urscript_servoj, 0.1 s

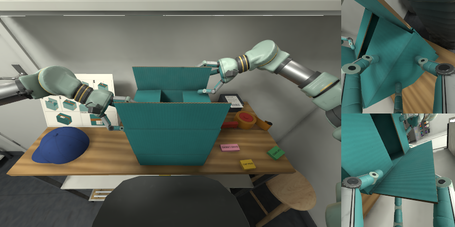R joints 89 47 -77 85 -63 70 154, 569 -114 1108, 10 88 -46, 78 23 59, 79, tips 0 -46 146, 41 25 147, -41 24 147. L joints 102 64 -100 117 -64 59 173, 423 146 1040, 0 -77 -64, -87 31 -38, 85, tips 0 48 146, 46 -27 147, -43 -24 147. Torso joints 338. Base. Head 0 45. Camera 106 0 1376, 71 0 -71, 0 -100 0
servoj([1.5520, 0.8263, -1.3503, 1.4914, -1.1036, 1.2175, 2.6917]) # right
rq_move(114) # right
set_thumb([0.000, -0.046, 0.146]) # right
set_index([0.041, 0.025, 0.147]) # right
set_middle([-0.041, 0.024, 0.147]) # right
servoj([1.7821, 1.1090, -1.7428, 2.0380, -1.1186, 1.0366, 3.0234]) # left
rq_move(103) # left
set_thumb([0.000, 0.048, 0.146]) # left
set_index([0.046, -0.027, 0.147]) # left
set_middle([-0.043, -0.024, 0.147]) # left
set_torso([0.338])
set_base([0.000, 0.000, 0.0000])
set_head([0.0006, 0.7816])

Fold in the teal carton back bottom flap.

servoj([1.5588, 0.8464, -1.3339, 1.5788, -1.1751, 1.1558, 2.5508]) # right
rq_move(111) # right
set_thumb([0.000, -0.050, 0.147]) # right
set_index([0.041, 0.024, 0.147]) # right
servoj([1.7800, 1.1058, -1.7462, 2.0347, -1.1215, 1.0407, 3.0186]) # left
rq_move(131) # left
set_thumb([0.000, 0.048, 0.147]) # left
set_index([0.031, -0.017, 0.146]) # left
set_middle([-0.042, -0.026, 0.147]) # left
set_base([0.000, 0.000, -0.0001])
set_head([0.0021, 0.7812])
